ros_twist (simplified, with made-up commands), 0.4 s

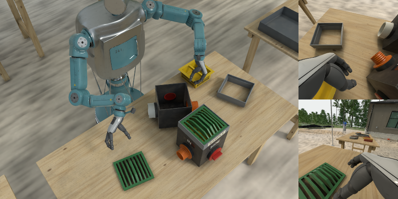R 597 -358 111, 58 -7 -81, -4 -100 5, 93, tips 15 -7 124, 21 101 125, 4 101 125. L 535 229 120, -8 -68 -73, -56 -58 59, 24, tips 15 -27 125, 21 -67 126, 4 -66 125. Base. Camera 1303 -686 1397, -50 38 -78, 63 78 -3

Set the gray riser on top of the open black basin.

right_twist: {linear: {x: -0.047, y: -0.126, z: -0.057}, angular: {x: 0.00, y: 0.03, z: -0.44}}
right_gripper: {position: 0.093}
right_thumb: {thumb_x: 0.000, thumb_y: 0.000, thumb_z: 0.000}
right_index: {index_x: 0.000, index_y: 0.000, index_z: 0.000}
right_middle: {middle_x: 0.000, middle_y: 0.000, middle_z: 0.000}
left_twist: {linear: {x: 0.089, y: 0.162, z: -0.023}, angular: {x: 0.51, y: -0.23, z: -0.42}}
left_gripper: {position: 0.024}
left_thumb: {thumb_x: 0.000, thumb_y: 0.000, thumb_z: 0.000}
left_index: {index_x: 0.000, index_y: 0.000, index_z: 0.000}
left_middle: {middle_x: 0.000, middle_y: 0.000, middle_z: 0.000}
cmd_vel: {linear: {x: 0.000, y: 0.000}, angular: {z: 0.000}}
